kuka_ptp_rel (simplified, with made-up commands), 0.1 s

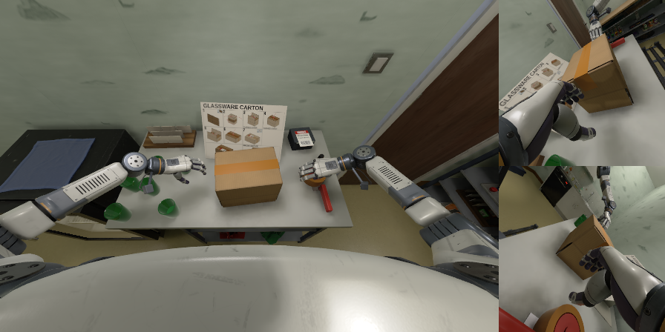R joints 24 48 -38 73 115 -72 -113, 476 -267 121, 15 35 -92, -20 93 32, 60, tips 15 9 125, 21 84 125, 4 84 125, -13 85 122, -28 87 109. L joints 24 62 -52 98 113 -37 -66, 462 230 160, 6 -28 -96, -42 86 -28, 68, tips 15 -5 125, 21 -88 125, 4 -88 125, -12 -89 122, -28 -90 108. Torso joints 919. Base. Head 0 57. Camera 119 0 776, 54 0 -84, 0 -100 0

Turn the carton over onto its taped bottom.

R: PTP_REL {A1 2.13, A2 -2.70, A3 -0.74, A4 -3.77, A5 0.30, A6 -2.41, A7 0.72}
R: GRIP(67.8)
L: PTP_REL {A1 -1.15, A2 -2.42, A3 1.77, A4 -3.58, A5 3.21, A6 -3.88, A7 -7.09}
L: GRIP(67.8)
